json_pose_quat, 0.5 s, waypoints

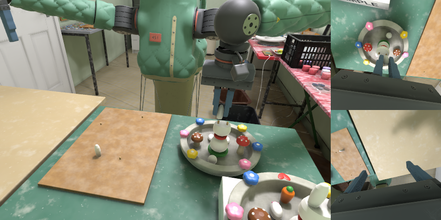R 755 -301 296, 0 0 -100, 0 -100 0, 110. L 719 300 142, 0 0 -100, -2 -100 0, 15. Camera 1185 274 406, -83 -21 -51, -25 97 1
{"right": {"position": [0.755, -0.301, 0.296], "rotation": [0.001, 1.000, 0.000, -0.001], "gripper": 0.110}, "left": {"position": [0.719, 0.300, 0.142], "rotation": [0.001, 1.000, -0.012, -0.001], "gripper": 0.015}}

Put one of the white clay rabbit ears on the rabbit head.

{"left": {"position": [0.719, 0.298, 0.139], "gripper": 0.010}}
